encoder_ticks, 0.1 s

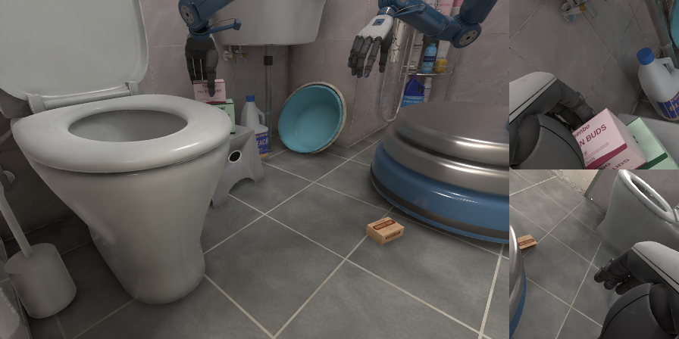R joints 18 30 -55 127 48 -75 -22, 375 40 427, -1 1 -100, 0 100 1, 136, tips 21 -16 175, 30 148 177, 6 149 178, -18 150 173, -40 147 146. L joints 37 59 -49 71 -86 45 136, 752 543 390, 1 0 -100, -81 59 0, 60, tips 22 -24 177, 30 -105 178, 6 -105 178, -18 -104 173, -39 -104 155. Torso joints 51. Camera -80 1160 574, 63 -63 -45, -71 -70 -2
2253,2388,1418,3498,2596,1197,1794,136,21,-16,175,30,148,177,6,149,178,-18,150,173,-40,147,146,2467,2719,1491,2860,1071,2560,3599,60,22,-24,177,30,-105,178,6,-105,178,-18,-104,173,-39,-104,155,51

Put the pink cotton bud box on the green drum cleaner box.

2253,2388,1418,3498,2596,1197,1794,136,21,-15,175,30,148,177,6,149,178,-18,150,173,-40,147,146,2467,2719,1491,2860,1071,2561,3600,61,22,-23,177,30,-106,178,6,-106,178,-18,-105,173,-39,-104,155,51
